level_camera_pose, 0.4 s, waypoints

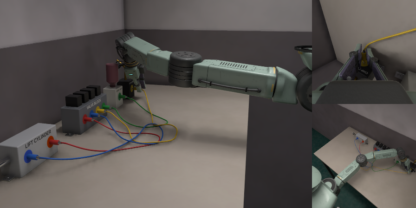R -72 327 1411, 16 82 55, -23 57 -79, 12. Base. Camera 380, 0 28 96, 100 0 0
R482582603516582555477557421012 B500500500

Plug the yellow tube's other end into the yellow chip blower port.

R479582603515582555477557421000
